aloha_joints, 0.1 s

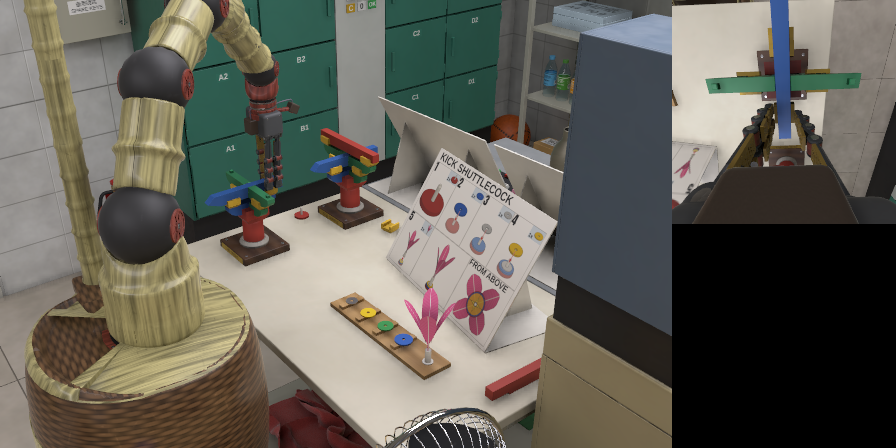R joints -51 34 25 68 0 52 -137, 465 545 183, -1 0 -100, -13 99 0, 32. Torso joints 291. Base. Camera -177 -1082 983, 40 79 -47, 88 -47 -3
[-0.896, 0.593, 0.445, 1.194, 0.007, 0.907, -2.383, 0.24, 0.291, 0.000, 0.000, 0.000]

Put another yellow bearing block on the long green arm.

[-0.895, 0.584, 0.440, 1.195, 0.007, 0.918, -2.384, 0.24, 0.291, 0.000, 0.000, 0.000]
